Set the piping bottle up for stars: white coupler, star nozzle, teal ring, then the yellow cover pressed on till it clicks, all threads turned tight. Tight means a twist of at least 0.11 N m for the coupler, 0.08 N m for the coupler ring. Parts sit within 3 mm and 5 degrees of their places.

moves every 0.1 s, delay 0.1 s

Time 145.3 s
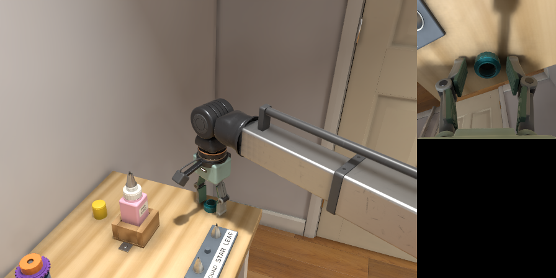C531 R508652425500600500428500570052e525595407

hold
hold
hold
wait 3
R498487500
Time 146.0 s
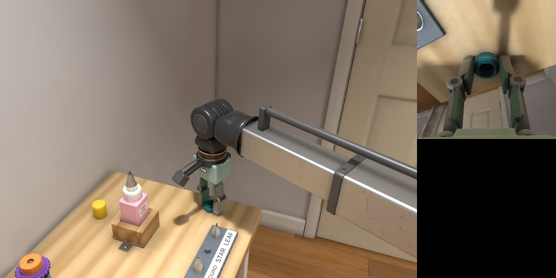C531 R508653425500600500428500570033e525596407

R495473498500498500500
R485456493500490500500
R475445488500480500500
R465440483500467499500
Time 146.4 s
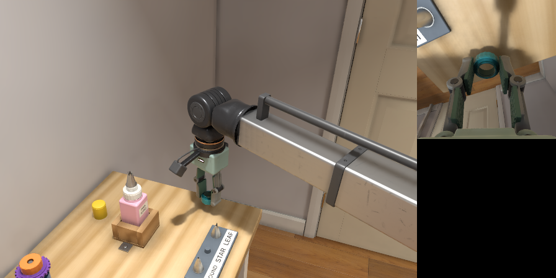C531 R505643424500600500425500566033e524589407

R459438480500457499500
R455440478500452500500
R452442477500450500500
R449446476499449500500
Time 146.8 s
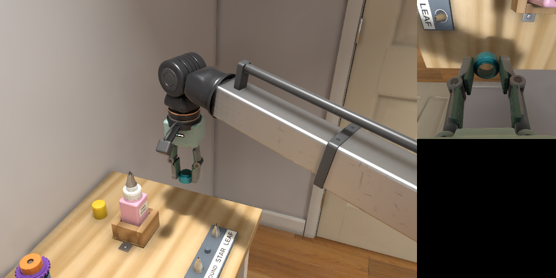C531 R492623418500600500403500524033e512572402

R447449474499448500500
R447460474499448500500
R451472476500450500500
R463490482500458500500
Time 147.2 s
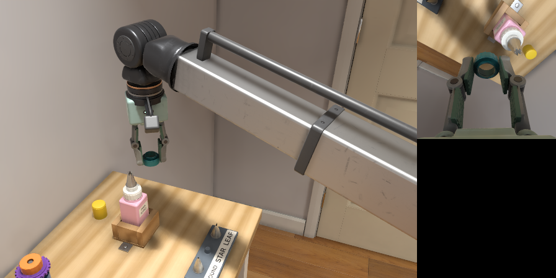C531 R475607410500600500406500466033e496557396

R476504489500469501500
R489510495500482501500
R496507498500491501500
R499503499
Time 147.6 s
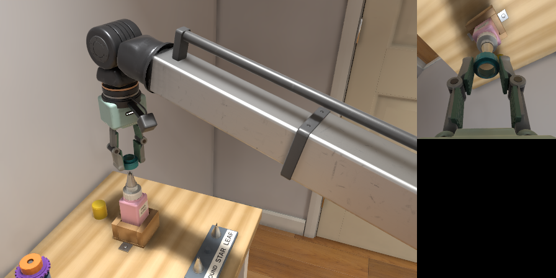C531 R467608406500600500423500437033e487555392

hold
hold
hold
R500508500
R500515501
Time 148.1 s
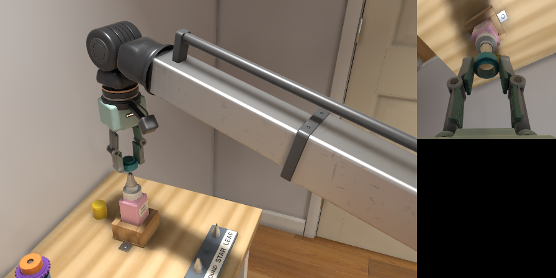C531 R467608406500600500424500435033e487556392

R499521501
R500522501
R500520500
R500518500
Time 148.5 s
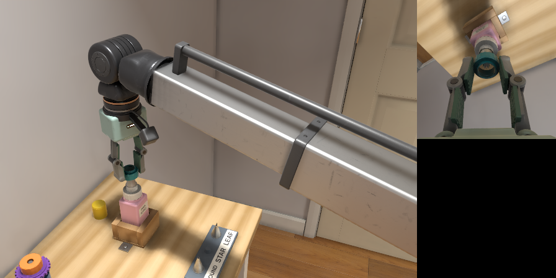C531 R466614406500600500424500435033e487561392

R500515500
R500513500
R500509500
R500506500
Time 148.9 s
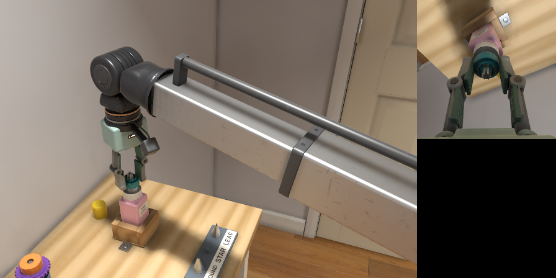C531 R467619406500600500424500435033e487566392

R500504500
hold
hold
hold
R499502500500517499500
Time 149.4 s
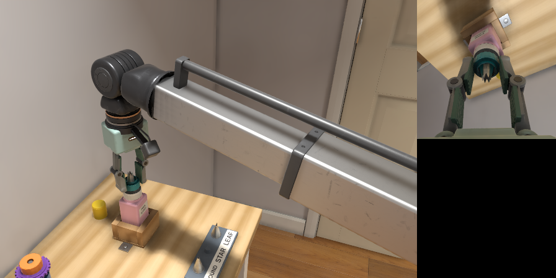C531 R467620406500600500424500435033e487567392

R499502500500535500500
R499503500499555500500
R500503500499567500500
R499503500499574500500
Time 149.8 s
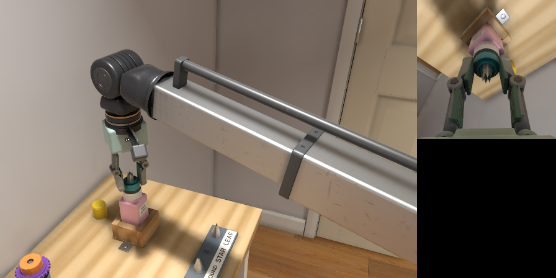C531 R467620406500600500411500454033e487567392

R499503500500577500500
R499503500500578500500
R499503500500578500500
R499503500500578500500
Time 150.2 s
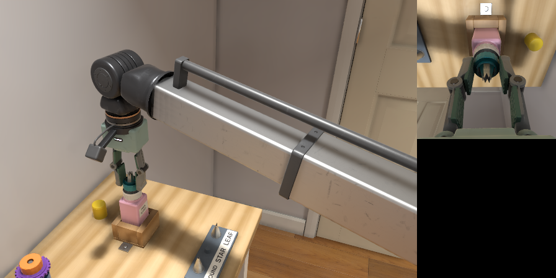C531 R467620406500600500410500543033e487567392

R499503500500578500500
R499503500500578500500
R499503501499578500500
R499503501499578500500
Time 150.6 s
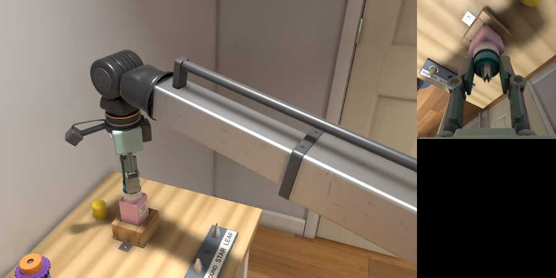C531 R467620406500600500476500597033e487567391

R499503500500578500500
R500503500500578500500
R500503500500578500500
R500502500500578500500
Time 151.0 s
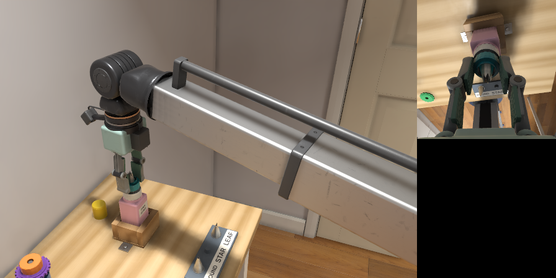C531 R467621406500600500559500581033e487567392

R500502500500578500500
R500502500500578500500
R500502500500578500500
R500502500500578500500
